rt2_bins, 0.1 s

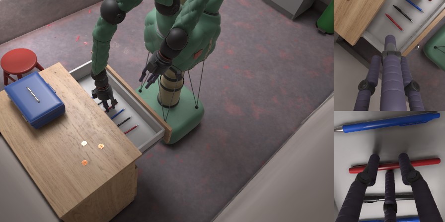R 33 -548 655, 24 0 -97, 48 -87 12, 31. L 240 -480 1040, -19 -37 -91, -91 42 2, 31. Camera 749 -964 1931, -33 43 -84, 67 73 11

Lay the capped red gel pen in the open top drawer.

0 128 128 130 128 128 128 177 128 128 128 128 128 128 177
